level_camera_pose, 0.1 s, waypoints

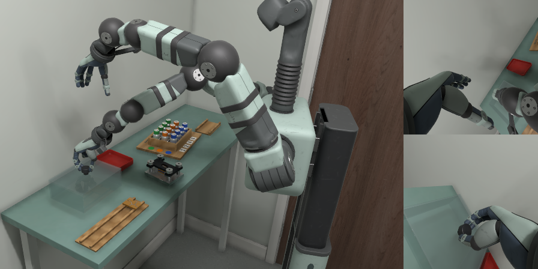R -321 690 1082, 0 100 1, -97 0 23, 19, tips 13 23 104, 20 56 105, 5 55 105, -9 34 49. L -269 403 1054, 1 100 0, 78 0 -63, 81, tips 13 10 103, 18 -89 104, 3 -89 105, -11 -90 102. Base. Camera 825, 3 45 89, 100 -8 0
R420672520500600501403500523019t500500500i500500500m500500500r500500500 L433601513501600500578500437081t500500500i500500500m500500500r500500500 B500500500

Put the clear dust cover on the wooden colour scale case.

R424661527500600500403500523005t501517495i498491498m500490496r500501499 L433601513500600500579500439081
